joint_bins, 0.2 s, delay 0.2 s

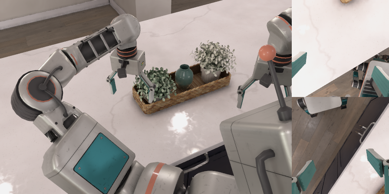R joints 137 0 -96 76 -83 115 -140, 421 65 327, 1 3 -100, 4 100 3, 107. L joints -2 130 12 102 164 -104 49, 434 485 257, 1 -1 -100, -2 -100 1, 131. Torso joints 278. Camera -267 152 943, 69 28 -67, 34 -94 -4

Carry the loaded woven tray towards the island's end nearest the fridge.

106 143 135 133 125 90 186 176 98 130 160 112 124 130 114 113 127
